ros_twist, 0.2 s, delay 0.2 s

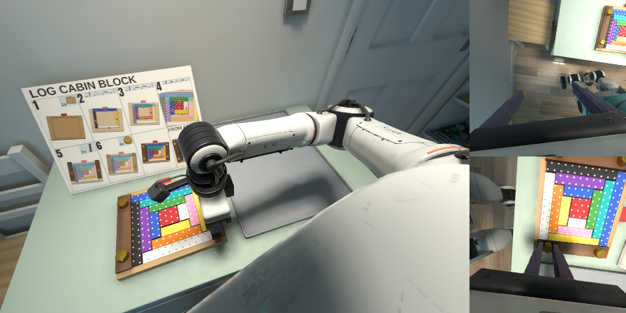R 338 -125 49, 0 0 -100, 96 -28 0, 25. L 260 402 307, 0 0 -100, 0 -100 0, 128. Base. Head -34 48. Camera 135 -44 524, 55 -38 -74, -56 -83 0

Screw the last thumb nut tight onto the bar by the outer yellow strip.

right_twist: {linear: {x: 0.000, y: 0.000, z: 0.000}, angular: {x: 0.00, y: 0.00, z: -1.97}}
right_gripper: {position: 0.000}
left_twist: {linear: {x: 0.000, y: 0.000, z: 0.000}, angular: {x: 0.00, y: 0.00, z: 0.00}}
left_gripper: {position: 0.128}
cmd_vel: {linear: {x: 0.000, y: 0.000}, angular: {z: 0.00}}
head: {pan: 0.00, tilt: 0.00}
